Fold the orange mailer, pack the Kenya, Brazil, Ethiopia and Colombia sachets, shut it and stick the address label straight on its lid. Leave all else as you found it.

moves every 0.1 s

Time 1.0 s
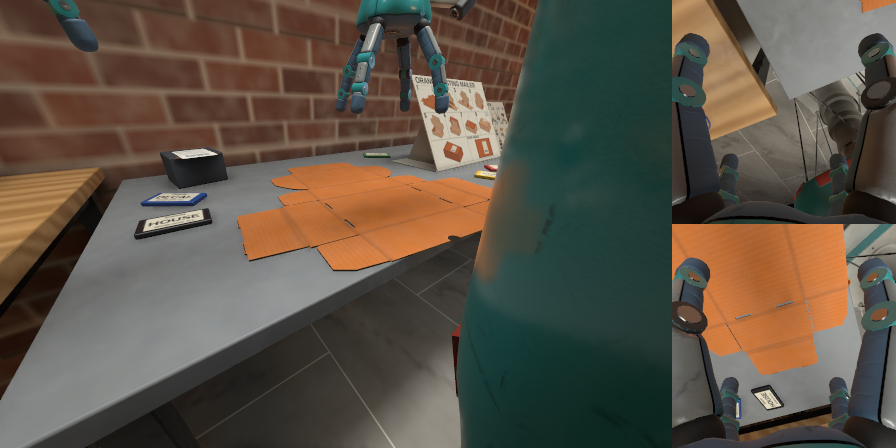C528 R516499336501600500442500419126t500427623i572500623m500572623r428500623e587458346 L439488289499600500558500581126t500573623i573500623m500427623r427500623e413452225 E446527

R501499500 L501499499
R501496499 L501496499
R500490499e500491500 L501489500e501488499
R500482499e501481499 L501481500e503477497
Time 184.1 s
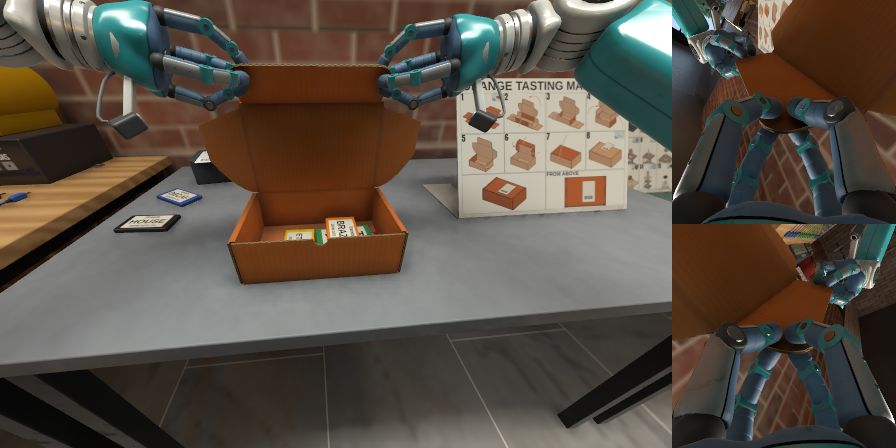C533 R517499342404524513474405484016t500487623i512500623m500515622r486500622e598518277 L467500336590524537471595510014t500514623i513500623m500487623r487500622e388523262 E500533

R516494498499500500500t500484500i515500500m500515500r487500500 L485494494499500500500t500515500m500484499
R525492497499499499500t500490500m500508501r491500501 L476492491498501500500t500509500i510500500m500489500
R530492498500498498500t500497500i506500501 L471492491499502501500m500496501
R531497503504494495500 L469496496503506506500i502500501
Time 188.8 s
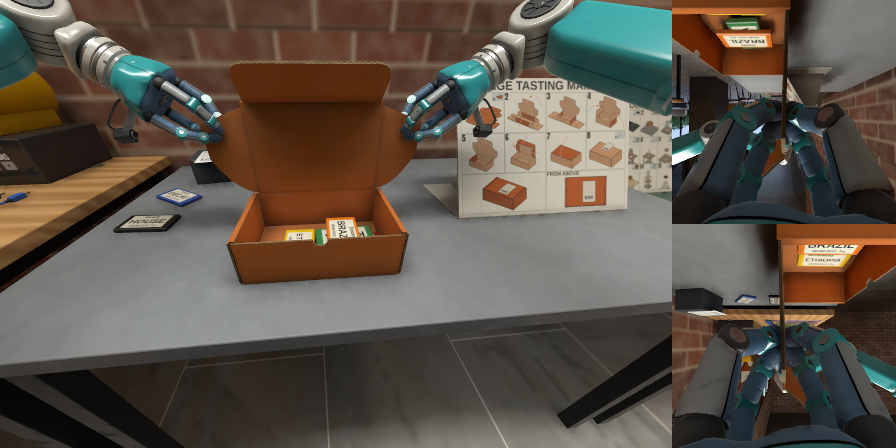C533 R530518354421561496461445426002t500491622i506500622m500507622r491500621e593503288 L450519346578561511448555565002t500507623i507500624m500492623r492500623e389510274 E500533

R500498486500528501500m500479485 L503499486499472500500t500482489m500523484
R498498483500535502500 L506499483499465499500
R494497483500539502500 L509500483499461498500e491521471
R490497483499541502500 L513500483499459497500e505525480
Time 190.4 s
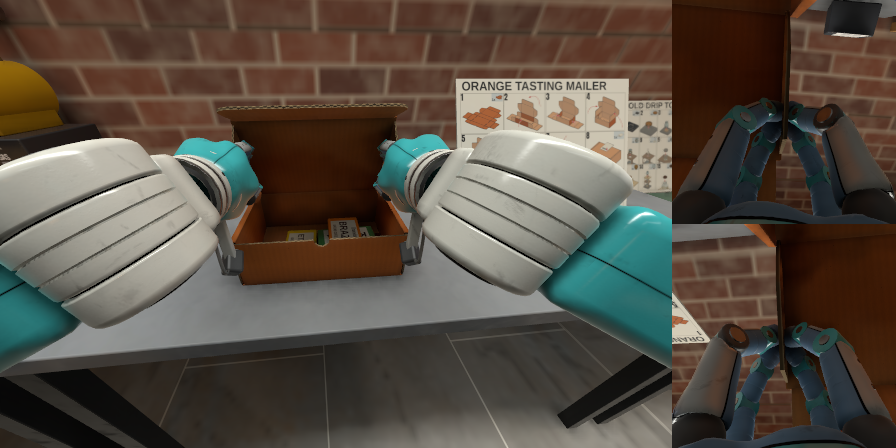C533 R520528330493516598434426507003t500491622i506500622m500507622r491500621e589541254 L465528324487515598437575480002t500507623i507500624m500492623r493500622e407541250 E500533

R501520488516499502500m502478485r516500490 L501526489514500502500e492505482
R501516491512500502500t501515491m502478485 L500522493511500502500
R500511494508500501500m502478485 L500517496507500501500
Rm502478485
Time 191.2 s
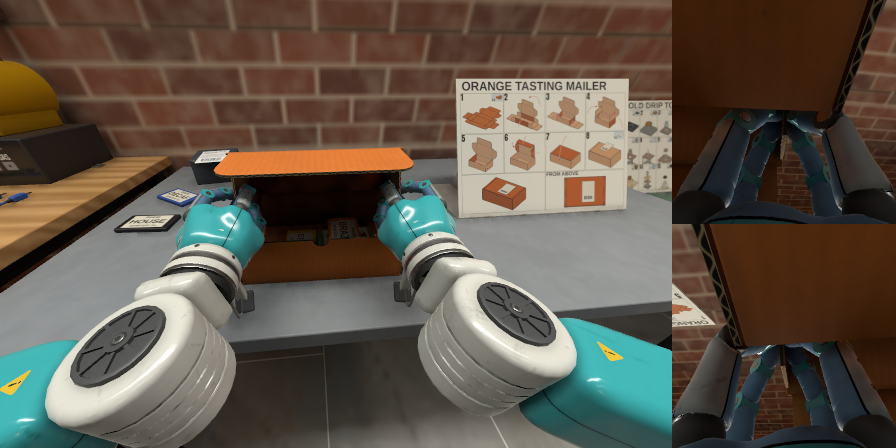C533 R521536326492496600435424491003t500491622i506500622m500507622r491500621e592544246 L466536320488495599435576496002t500507623i507500624m500492623r493500622e404543244 E500533

Rt501515490m503478484
Rt501515490m503478484
R499499501t501515490m503478484
Rt501515490m503478484
Rt501515490m503478484
R500498500t501515490m503478484
Rt501515490m503478484
Rt501515490m503478484
Rt501514491i480500486m502479486r515500491
Rt500507496i490500494m502489494r508500496
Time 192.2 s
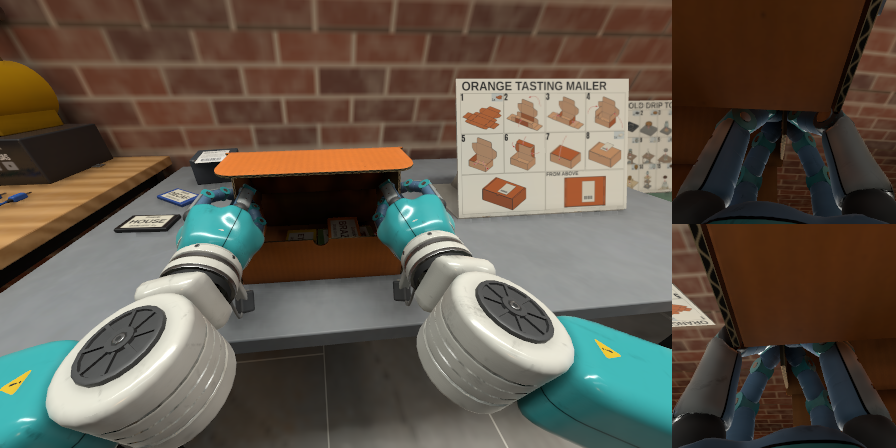C533 R521536326492496600435424491003t500491622i506500622m500507622r491500621e591544246 L466536320488495599436576496002t500507623i507500624m500492623r493500622e404543244 E500533

R500498500499502499500t500499500i500500501m500500501r500500501 Li475501482m501523484r522501485
R501498500498503498500t500498500i501500500m500502500r498500500 Li475501483m501523485r522501485
R501498501498502498500t500498499i502500499m500503499r497500499 Li475501483m501523485r522501485
R501497500498501497500t500497499i503500499m500504499r497500499 L500503501i475501482m501523484r522501485
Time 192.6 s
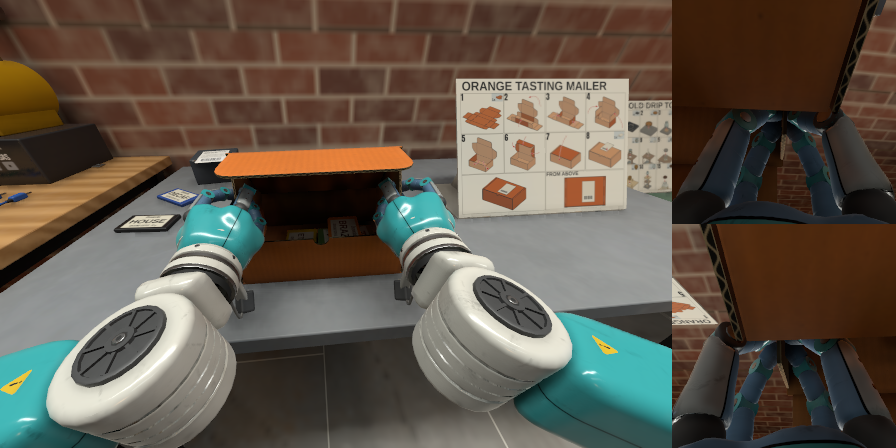C533 R521535326494498600433426495008t500488623i509500623m500509623r489500621e590544246 L466536320488495599436576496002t500507623i507500624m500492623r493500622e404543244 E500533

R501496499498501496500t500492500i512500500m500511500r490500501 Li475501482m501523484r522501485
R501497494498501497500t500482500i520500501m500521501r478500502 Li475501482m501523484r521501485
R501497488498501499500t500476501i526500501m500526501r472500502 Li475501482m501523484r521501485
R501499480t500476500i527500500m500526500r473500501 Li475501482m501523484r521501485
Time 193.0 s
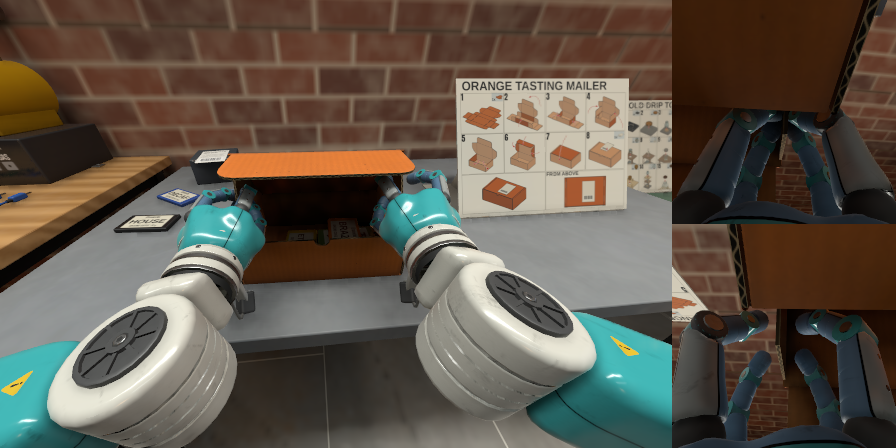C533 R521534323496501600430428498043t500470623i526500623m500527623r471500623e590545245 L466536320488495599435576496002t500507624i507500624m500492623r493500622e404543244 E500533

R501500473t500485500i519500500m500518500r484500500 Li475501482m501523484r521501485
R502502472r493500500e505504483 Li475502482m501523484r521502485
R501502476e505503487 Li475502482m501523484r521502485
R514500485498498499500e520496490 Li475502482m501523484r521502485
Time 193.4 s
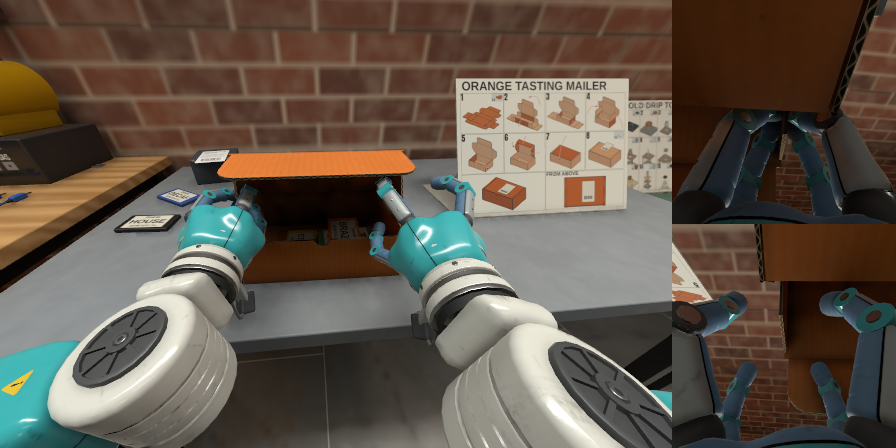C533 R522535312496501600430429498075t500456623i544500623m500544623r456500623e592546238 L466536320488495599435576496002t500507624i507500624m500492623r493500622e404543244 E500533

R534498496496494496500e545484494 Li475502482m501523484r521502485
R541493511491491496500e555472507 Li475502482m501523484r521502485
R535486526484490497500e548464526 Li475502482m501523484r521502485
R524479532479491497500e535459540 Li475502482m501523484r521502485
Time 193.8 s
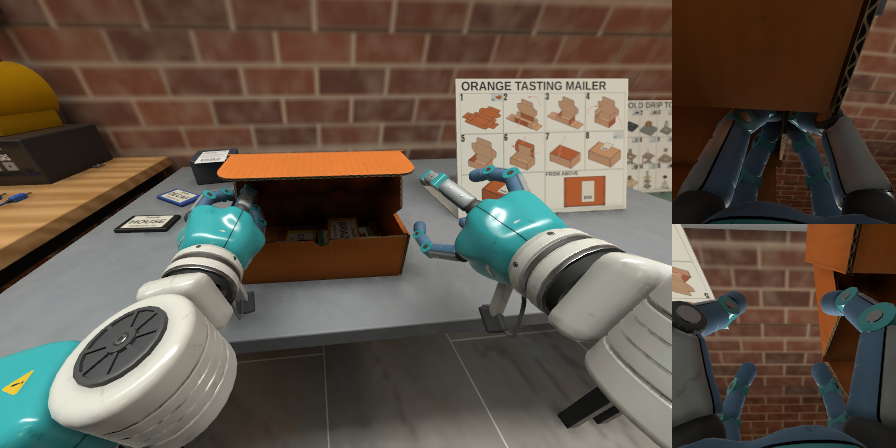C533 R537533316484517597427432500076t500455623i544500623m500544623r456500623e613535242 L466536320488495599435576496002t500507624i507500624m500492623r493500622e404543244 E500533

R515476530477493497500e524457546 Li475502482m501523484r521502485
R509474525476494497500 Li475502482m501523484r521502485
R501471516473495495500 Li475502482m501523484r521502485
R493468507471495494500e486461552 Li475502482m501523484r521502485
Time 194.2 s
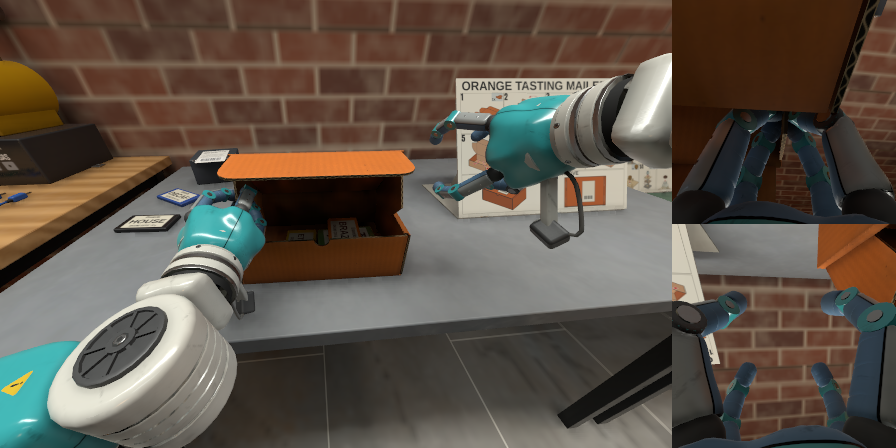C533 R541522327478551583422440517076t500455623i544500623m500544623r456500623e619516263 L466536320488495599435576496002t500507624i507500624m500492623r493500622e404543244 E500533

R485466502469496493500 Li475502482m501523484r521502485
R473468499469498493500e458460557 Li475502482m502523484r521502485
R461471496471500492500e450450555 Li475502482m502523484r521502485
R454477494473503492500e448443547 Li475502482m502523484r521502485
